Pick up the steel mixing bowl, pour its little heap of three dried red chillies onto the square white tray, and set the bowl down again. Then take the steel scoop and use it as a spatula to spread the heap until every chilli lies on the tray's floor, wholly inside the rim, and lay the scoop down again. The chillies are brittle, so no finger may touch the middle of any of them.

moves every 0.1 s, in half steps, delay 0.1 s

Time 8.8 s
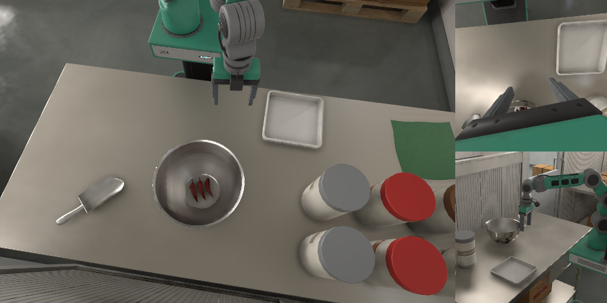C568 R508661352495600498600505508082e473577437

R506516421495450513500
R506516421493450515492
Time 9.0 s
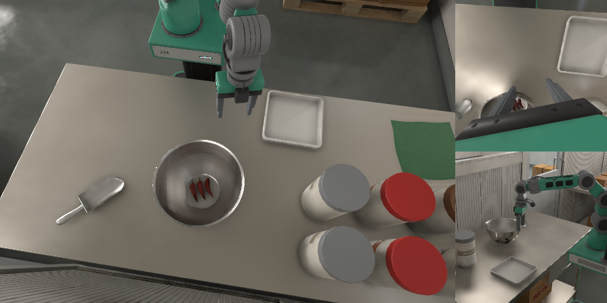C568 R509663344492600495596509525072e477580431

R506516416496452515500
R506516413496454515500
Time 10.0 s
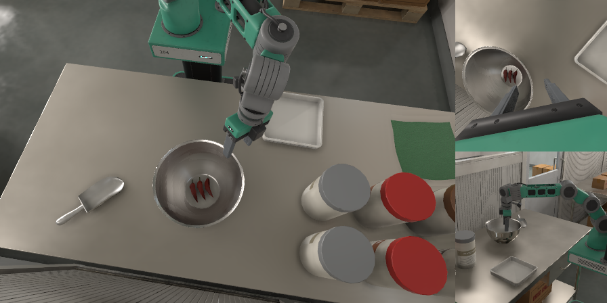C568 R511667322484598488578521559065e489593413

hold
R496516498500500500497
R494538495
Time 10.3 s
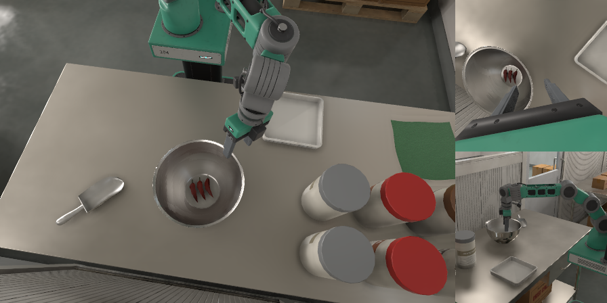C568 R511667322484598488578521559065e489593413

R490558492
R489568491
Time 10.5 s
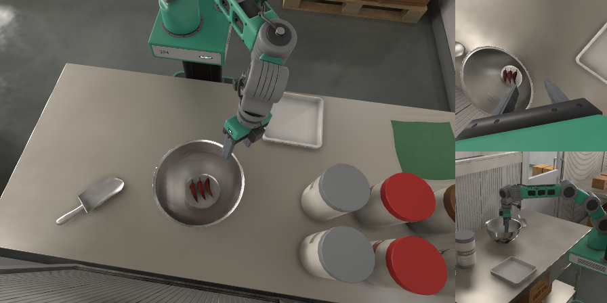C568 R510672322483598488578521559063e488594412

R489572491499500498492
R488570489499500498490
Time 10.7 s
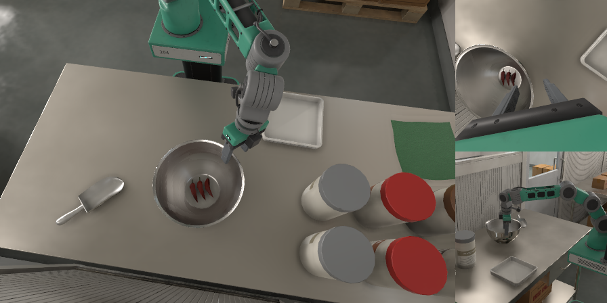C568 R508680321483598488578521559058e487596411

R489556491
R494544495
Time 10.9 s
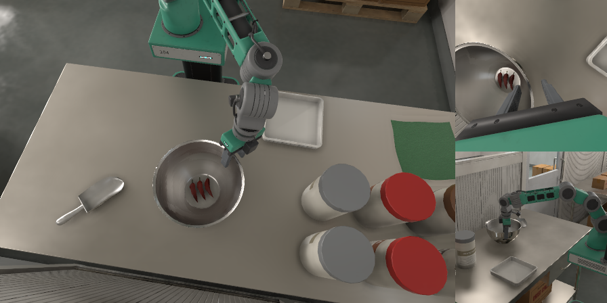C568 R507686320483598488578521559052e487598410

R496524498
hold
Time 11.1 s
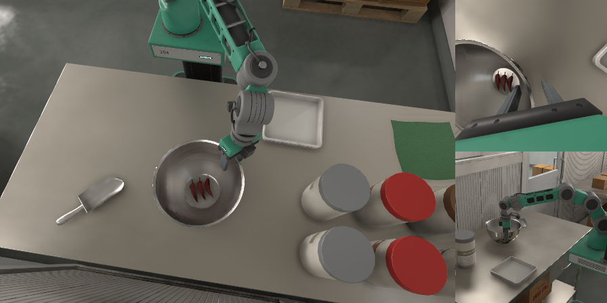C568 R507690319483598488578520559052e487598410

hold
R500498500500500500460
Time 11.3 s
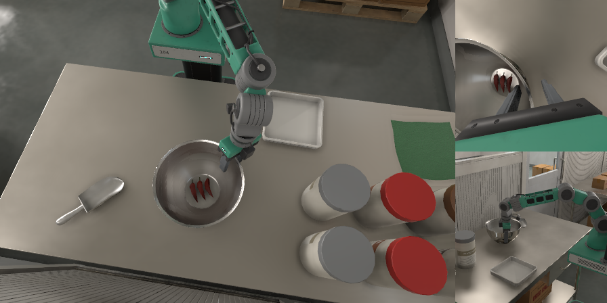C568 R507691319484598488578521559052e486598410

R500500500500500500460
R500500500500500500460
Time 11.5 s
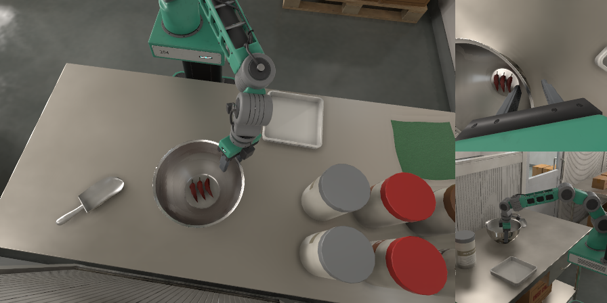C568 R507691319484598488578521559052e486598410

R500500500500500500460
R500500500500500500461
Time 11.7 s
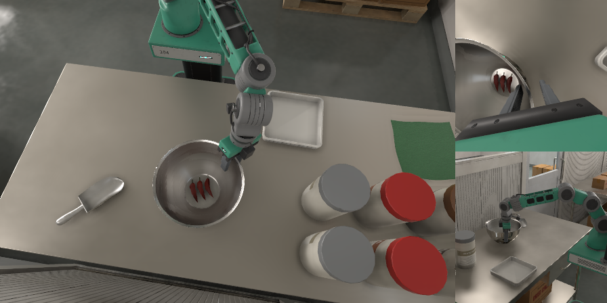C568 R507691319484598488578521559034e486598410

R500500500
hold
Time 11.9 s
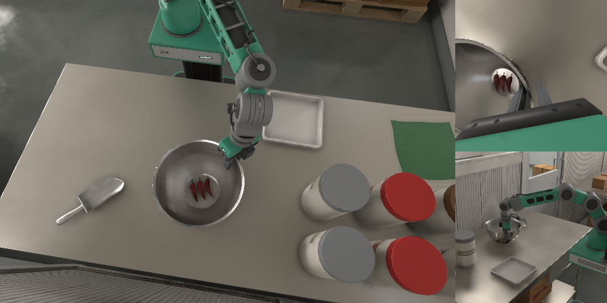C568 R507691319484598488578521559016e486598410

hold
R500500500
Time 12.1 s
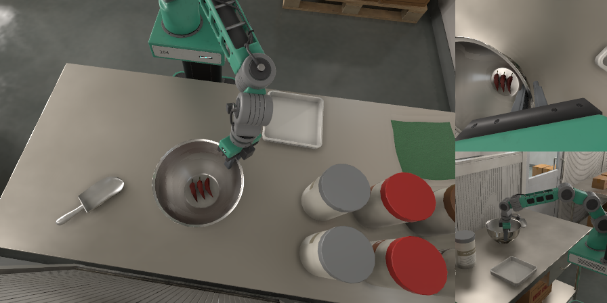C568 R507691319483598488578521559014e487598410

hold
hold
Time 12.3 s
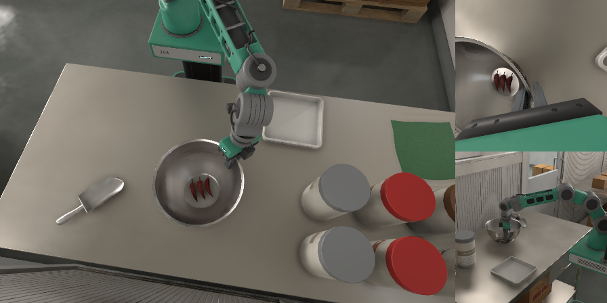C568 R507691319483598488578521559014e487598410

R500480500
R501458502
R508430509
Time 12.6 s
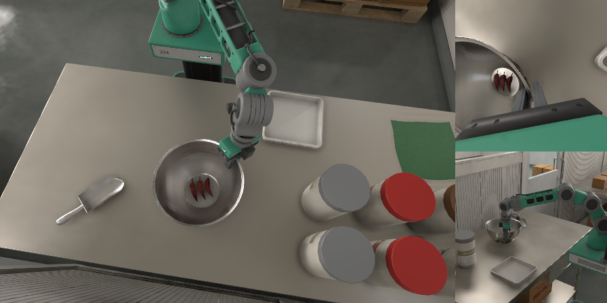C568 R507689319484598489578520559014e486597410

R522420526497502502500
R551434553498506504500
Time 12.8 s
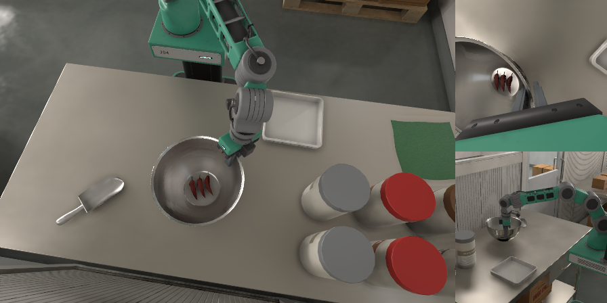C568 R508682321485598488579519559014e486594413

R572460577499508503500
R585482592499510503500
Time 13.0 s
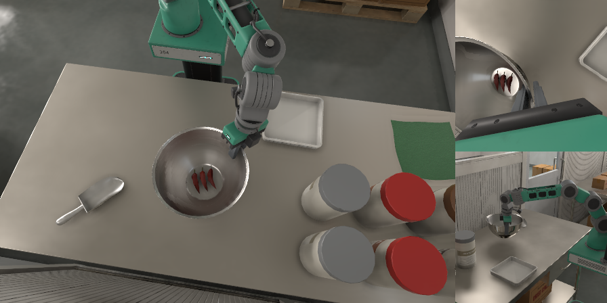C568 R513676327484598489580520556014e489591417

R587492596498512501500
R593498594497514499500
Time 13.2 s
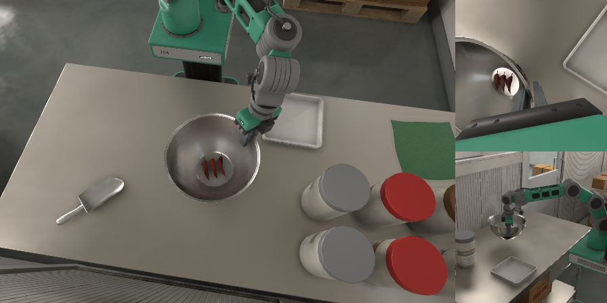C568 R522674336483598489582520553014e491589422

R600496587498514497500
R608492574496514491500
